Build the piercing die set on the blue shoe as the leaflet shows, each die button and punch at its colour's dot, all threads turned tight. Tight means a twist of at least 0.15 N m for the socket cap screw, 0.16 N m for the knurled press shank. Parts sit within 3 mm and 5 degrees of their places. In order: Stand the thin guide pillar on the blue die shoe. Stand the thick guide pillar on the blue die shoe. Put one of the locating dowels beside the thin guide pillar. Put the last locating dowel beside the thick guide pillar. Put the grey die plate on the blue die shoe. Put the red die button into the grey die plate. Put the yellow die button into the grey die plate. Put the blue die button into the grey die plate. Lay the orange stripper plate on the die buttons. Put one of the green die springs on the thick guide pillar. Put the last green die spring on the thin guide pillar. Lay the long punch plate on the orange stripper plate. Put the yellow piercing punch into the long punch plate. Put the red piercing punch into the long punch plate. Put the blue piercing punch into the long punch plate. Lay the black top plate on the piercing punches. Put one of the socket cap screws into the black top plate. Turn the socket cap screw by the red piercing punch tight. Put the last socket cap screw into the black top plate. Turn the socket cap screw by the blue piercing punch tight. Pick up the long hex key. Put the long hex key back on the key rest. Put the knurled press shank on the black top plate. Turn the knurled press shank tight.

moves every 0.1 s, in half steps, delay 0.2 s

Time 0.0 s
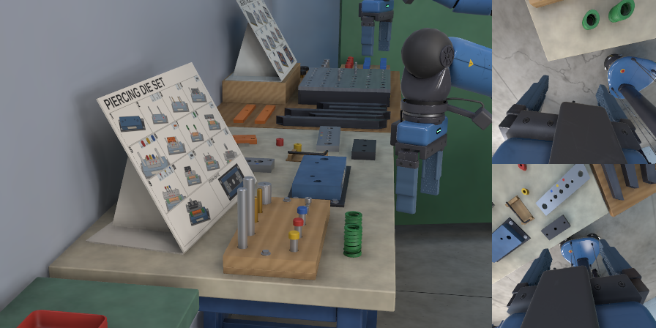C517 R583568727500600500555500584094e658534712 L567599527500600500555500584094e629553576

hold
R500494500 L500494500
R500480500e500482500 L500480500e500482500
R502464499e500466500 L500464500e500464500
R502456499e500458500 L502456499e500458500
R502462499e500460500 L503462501e501460502
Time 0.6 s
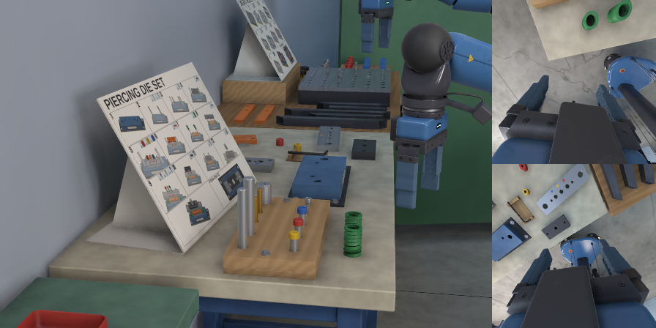C517 R583565727500600500555500584094e658533712 L567596527500600500555500584094e629552576

R500474500e502470499 L503474501e501470502
hold
hold
hold
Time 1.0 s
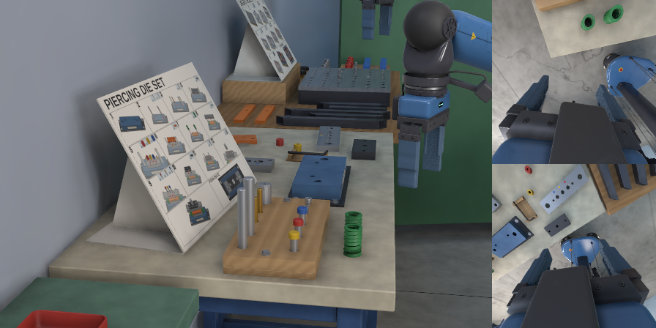C517 R584558727500600500555500584094e658524712 L568589527500600500555500584094e629543576

hold
hold
R503498501 B501501501
B504503505
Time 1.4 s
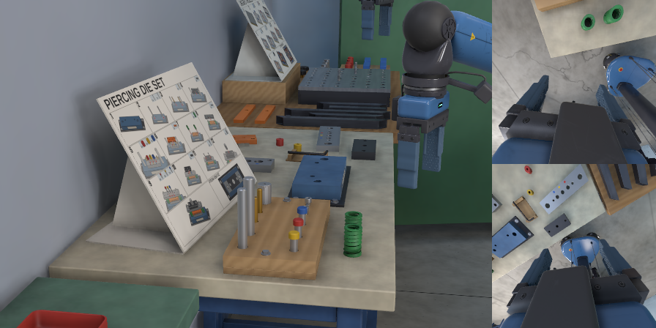C517 R583558727500600500555500584094e658524712 L567589527500600500555500584094e629543577

B509507511
B514511518
B519515524
B524518529
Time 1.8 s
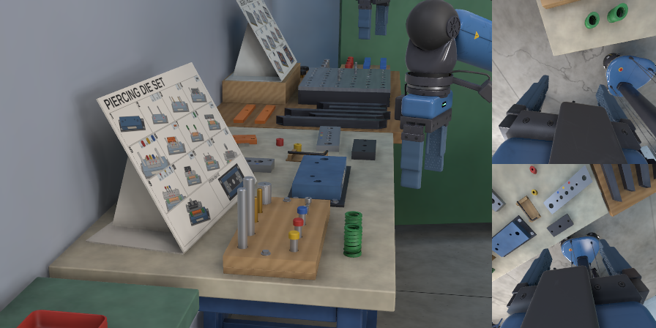C517 R579558724500600500553500585094e654524711 L568588524500600500553500585094e628543575

B527521533
B529524537
L499500498 B531525540
B532526541
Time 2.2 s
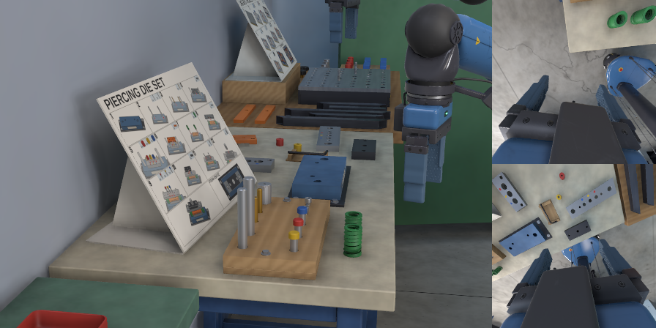C517 R557558709500600500545500590094e636524704 L565589509500600500545500589094e622543567

B532526541
B532526541
B530524539
B528522535
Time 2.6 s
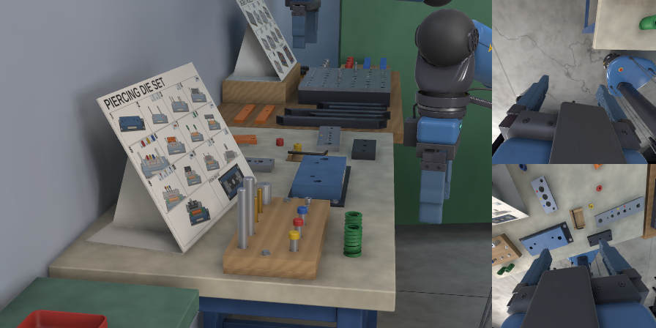C517 R532558687500600500533500594094e611524691 L565589489500600500533500594094e614543553

B525519531
B521516526
B516513520
B511509514
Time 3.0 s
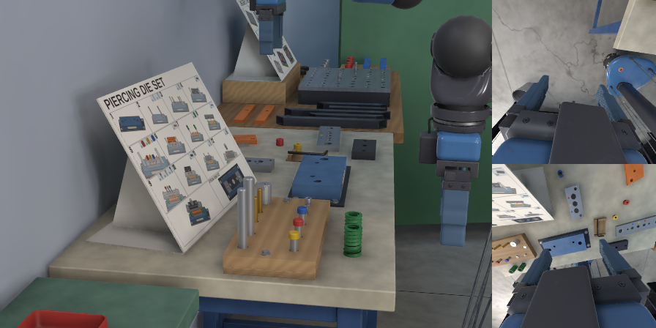C517 R513559665500600500523500597094e590524678 L566589472500600500523500597094e608543541

B506504508
hold
hold
hold
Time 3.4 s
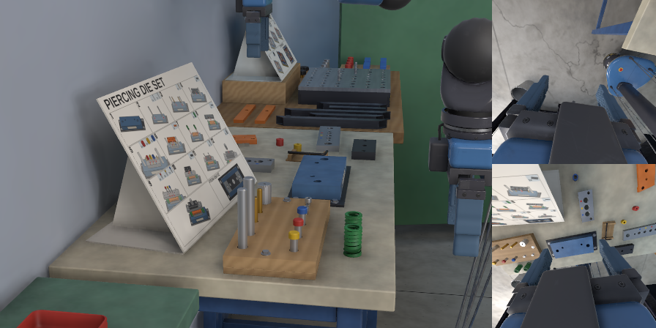C517 R507559657500600500519500598094e582524672 L567590466500600500519500598094e606543535

hold
hold
hold
L481498518500506500460
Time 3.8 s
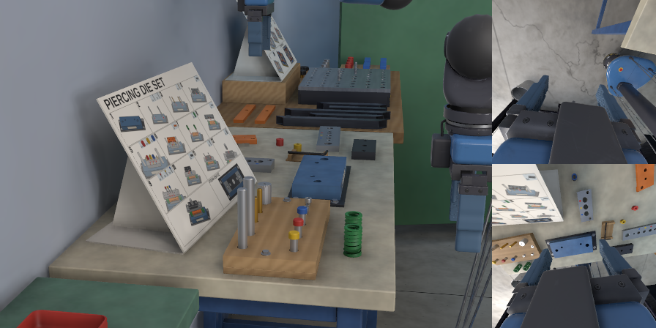C517 R508558658500600500519500598094e582524672 L568589467500600500519500598094e606543536

L460494542500514500460
L443492561500522500460
L431490571500526500460
L426492574500526500466
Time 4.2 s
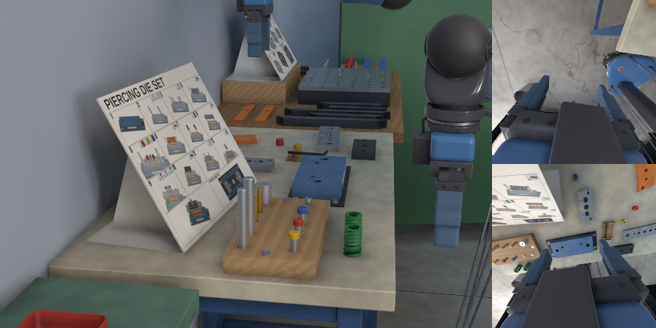C517 R507558658500600500519500598094e582524672 L561589473500600500526500596085e605544538

L426494574500526500500
L426494574500528500500
L426494574503528501500
L426492574503526501500
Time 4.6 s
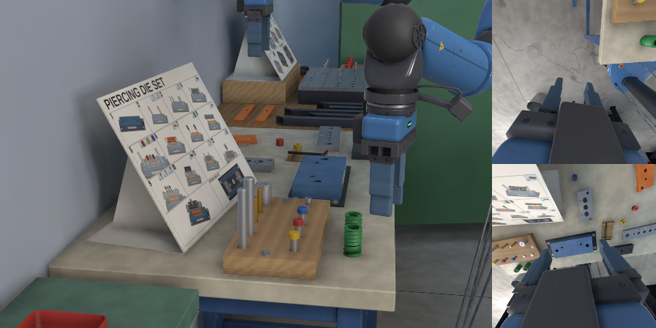C517 R507558658500600500519500598094e582524672 L545587489500600499546500589043e600546545

L427492576500526500500
L427494576500528500500
L425496577501528502500
L426498574501526502500
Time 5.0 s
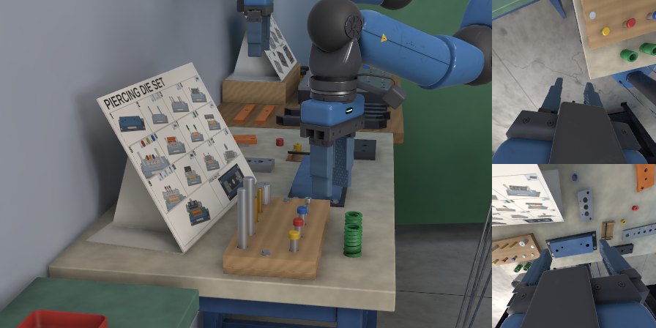C517 R507558658500600500519500598094e582524672 L528586506501600500563500577043e592544550

L426500574501526502500
L426502574501526502500
L431506571500526500500
L441512561500522500500
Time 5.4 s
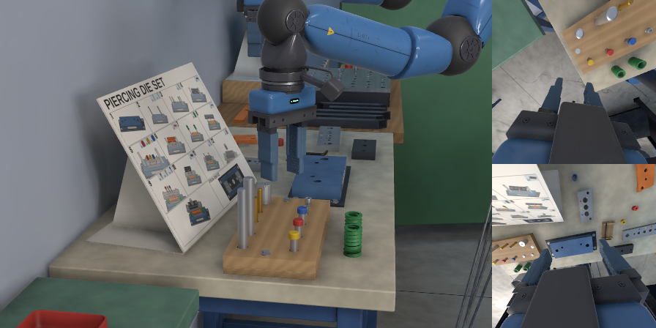C517 R507558658500600500519500598094e582524672 L509586524500600500579500561043e581540557

L454520548501516502500
L471530529501510502500
L486532515500506500500
L494520506
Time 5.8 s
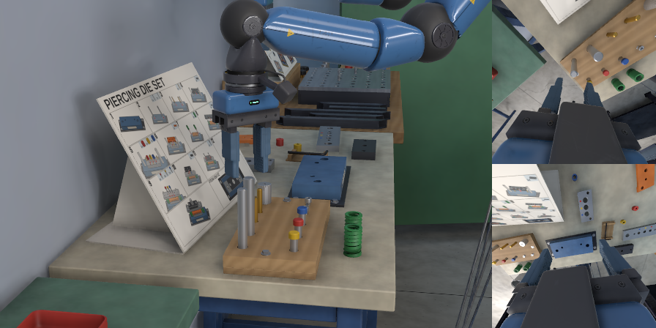C517 R507558658500600500519500598094e582524672 L499589535500600500586500550043e575536560

hold
hold
hold
hold
L503520501501500502500
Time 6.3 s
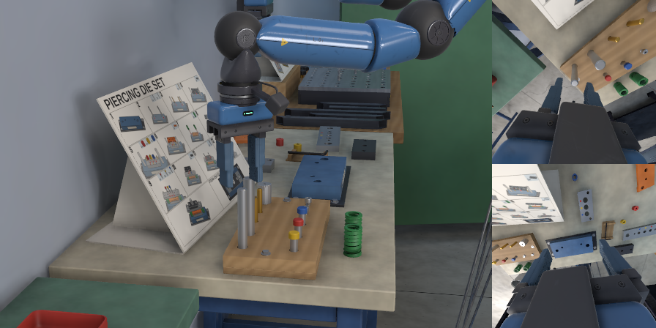C517 R507558658500600500519500598094e582524672 L498593536501600500587499549043e573535560

L503542501
L503556501
L500558500
L500554500
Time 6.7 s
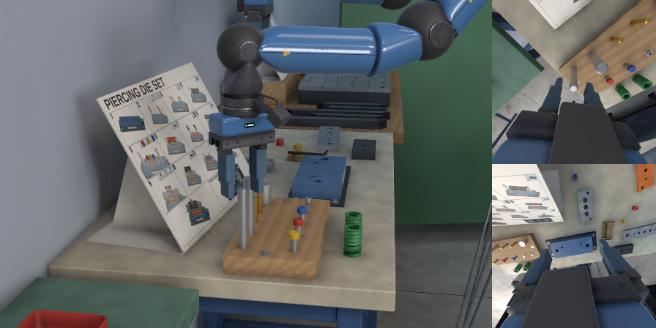C517 R507558658500600500519500598094e582524672 L498599536500600500587500549043e574536560

L500542500
L501522502
L501506502
hold
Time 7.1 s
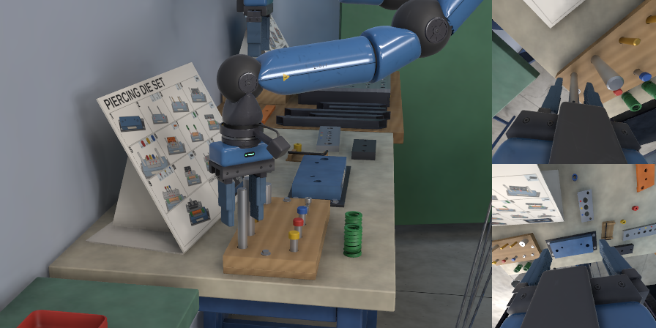C517 R507558658500600500519500598094e582524672 L498610536500600501587499549043e572534560

L502498499498500501460
L500498500498500501460
L501500502500500500460
hold
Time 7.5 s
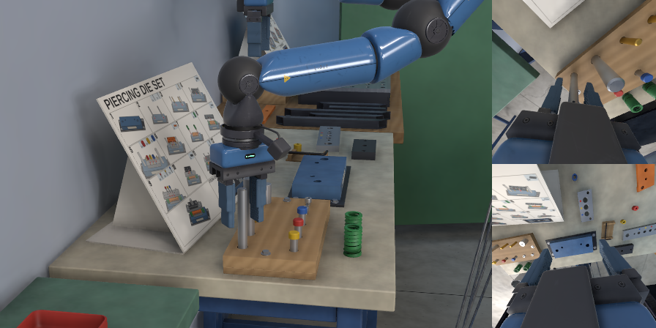C517 R507558658500600500519500598094e582524672 L498610536500600500587501549043e573534560

L502500499500500500469
hold
hold
hold
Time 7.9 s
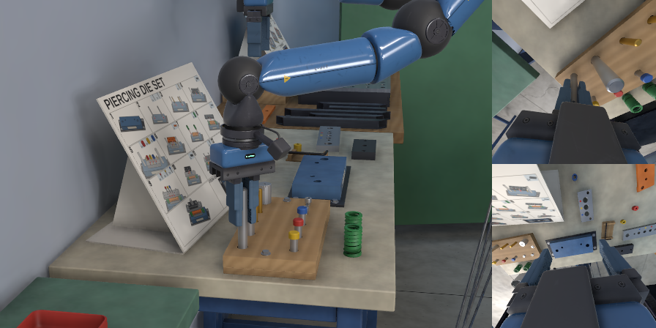C517 R507558658500600500519500598094e582524672 L498610536499600500587500549016e573535560

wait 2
L500476500
L501452502
L507442508
L516444516
L530450531
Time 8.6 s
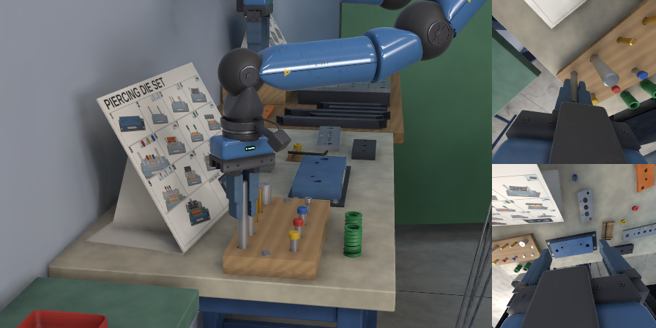C517 R507558658500600500519500598094e582524672 L498606536500600500587500549016e574536560

L543458544
L555468561502502499500
L560476574502504499500
L560482581500506500500
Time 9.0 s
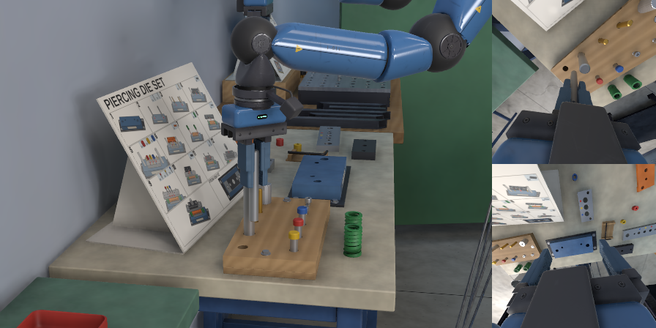C517 R507558658500600500519500598094e582524672 L504595542499600500587501549016e581542565

L557486585500508500500
L552490588502510499500
L547492591502514499500
L540496595502518499500
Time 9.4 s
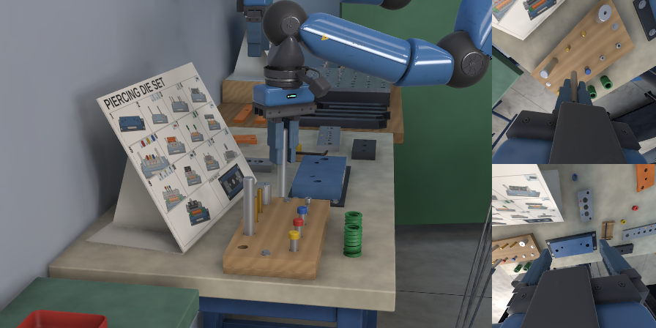C517 R507558658500600500519500598094e582524672 L517591560499600500589501545016e594550573

L537500597500522500500
L534502596500526500500
L532506597502528499500
L530508598502532499500
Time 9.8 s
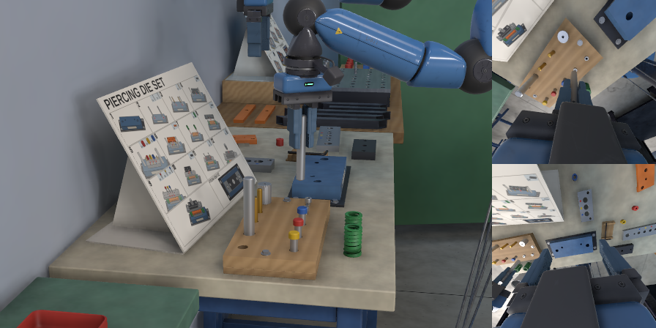C517 R507558658500600500519500598094e582524672 L526590580499600500594501533016e603554579

L528510598500534500500
L525516597500536500500
L525522592502536499500
L521526578502532499500
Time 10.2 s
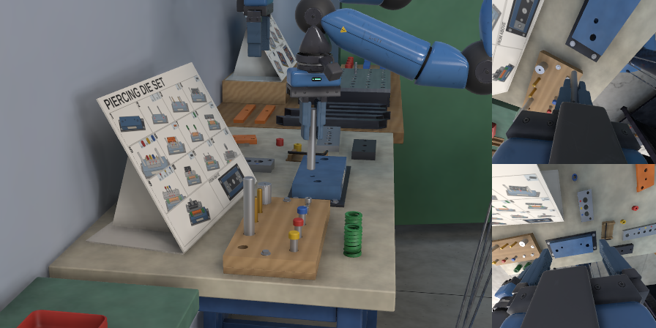C517 R507558658500600500519500598094e582524672 L532591601499600500600501510016e608555584

L517532560502526499500
L509536539501516502500
L505536520501510502500
L502522508
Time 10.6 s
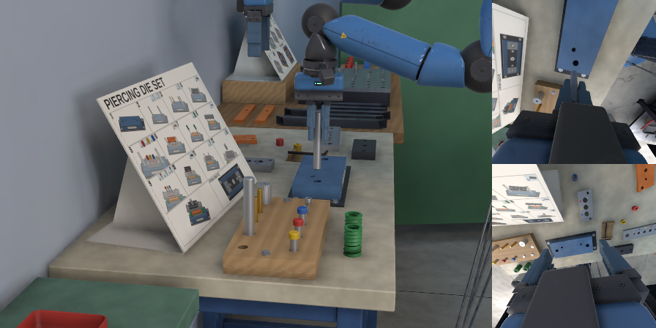C517 R507558658500600500519500598094e582524672 L537598619500600500599500486016e609555588

hold
L500498500
hold
hold
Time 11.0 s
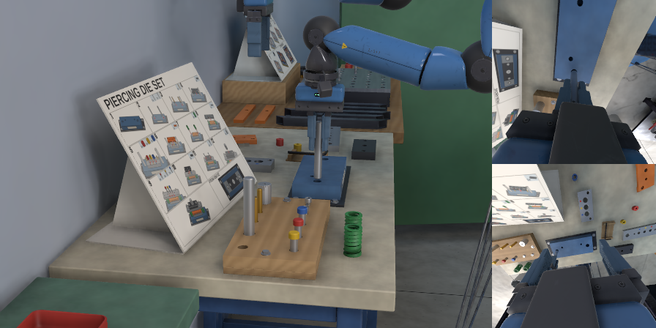C517 R507558658500600500519500598094e582524672 L537603621499600501598501481016e610555588

L500500500
L497504499
L497506499499500498500
L499508498
L500508500
L500508500
